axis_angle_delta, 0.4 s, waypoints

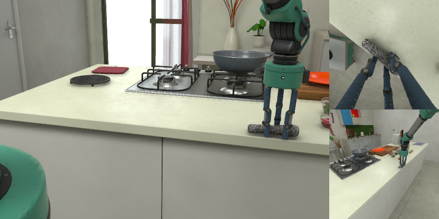R 754 391 15, 0 0 -100, 54 84 0, 41. Camera 232 -411 366, 22 93 -30, 97 -23 1

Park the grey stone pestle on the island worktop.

position: 0.1 0.0 4.0; rotation: 0.76 -0.61 -0.22 0.1; gripper: 3.2
